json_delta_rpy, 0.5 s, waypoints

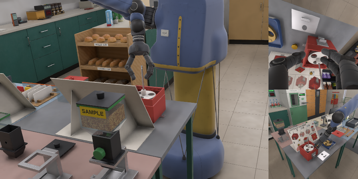R 604 74 168, 36 24 -90, -41 91 8, 49, tips 0 -36 176, 15 35 178, -15 35 178. Base. Camera 1725 964 654, -71 -60 -36, -61 79 -9

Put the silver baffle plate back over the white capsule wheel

{"arm": {"position": {"x": -60.5, "y": -64.6, "z": -88.4}, "rotation": {"roll": -11.8, "pitch": 16.3, "yaw": -28.9}, "thumb": {"thumb_x": 0.0, "thumb_y": -0.1, "thumb_z": 0.0}, "index": {"index_x": 0.0, "index_y": 0.1, "index_z": -0.1}, "middle": {"middle_x": 0.0, "middle_y": 0.5, "middle_z": -0.1}}, "base": {"forward": 0.0, "left": -0.1, "turn_left": 0.0}}
